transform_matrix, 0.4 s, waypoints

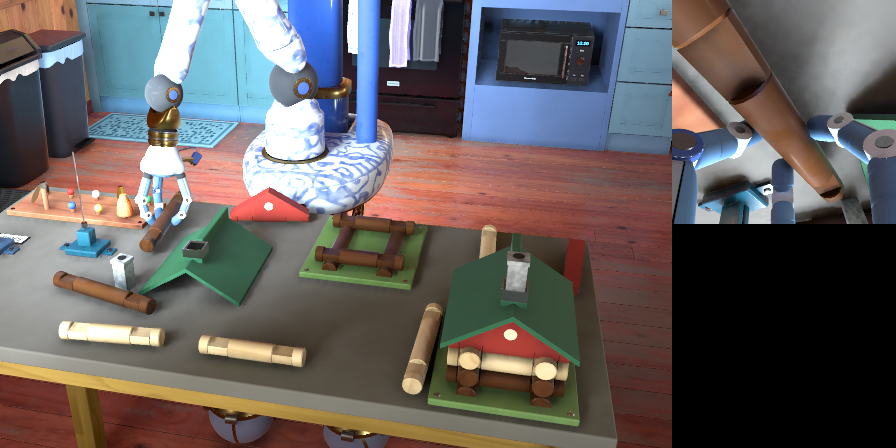R 399 -195 37, 24 -2 -97, 80 58 19, 35, tips 0 -24 145, 24 14 146, -21 11 145. Base. Camera 1694 444 710, -88 -19 -44, -21 98 0
matrix: -0.555 0.796 0.240 0.399 0.818 0.576 -0.019 -0.195 -0.154 0.186 -0.971 0.037; gripper: 0.035; thumb: 0.000 -0.024 0.145; index: 0.024 0.014 0.146; middle: -0.021 0.011 0.145
base: 0.000 0.000 0.000

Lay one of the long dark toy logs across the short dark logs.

matrix: -0.547 0.801 0.241 0.399 0.823 0.568 -0.021 -0.157 -0.154 0.186 -0.970 0.111; gripper: 0.020; thumb: 0.000 -0.021 0.144; index: 0.016 0.008 0.143; middle: -0.017 0.012 0.145
